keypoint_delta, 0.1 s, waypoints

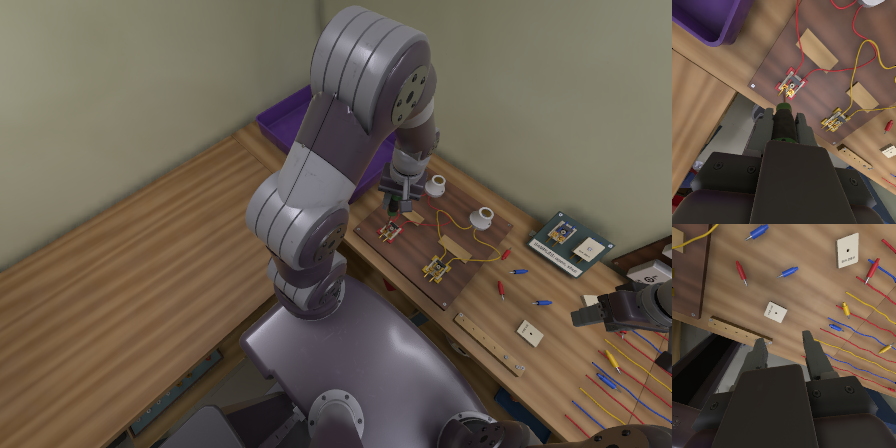R 518 577 94, 1 100 0, 99 -1 -17, 52. L 147 589 378, 0 100 0, 95 0 -31, 31. Base. Camera 749, 0 88 48, 100 0 0

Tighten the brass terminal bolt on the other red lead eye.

R500500501 L499502501464500477536500524 B500500500
